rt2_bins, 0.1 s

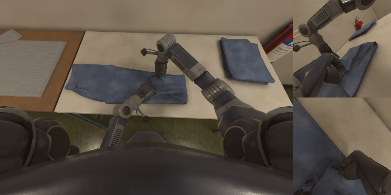R 505 -72 869, -50 -2 -87, 87 4 -50, 0, tips 13 41 125, 21 51 126, 1 51 125, -13 47 122, -28 49 109. L 376 -38 869, 38 -33 -87, -66 56 -50, 0, tips 15 -48 120, 20 -62 127, 3 -60 126, -13 -55 123, -29 -56 110. Base. Head 0 66. Camera 92 0 1459, 40 0 -91, 0 -100 0

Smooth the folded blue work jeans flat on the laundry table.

0 128 128 128 128 128 128 254 128 128 128 128 128 128 128 128 128 128 128 128 128 128 128 128 128 128 128 128 128 159 128 131 129 128 127 128 129 124 128 129 129 128 128 128 128 128 128 128 128 128
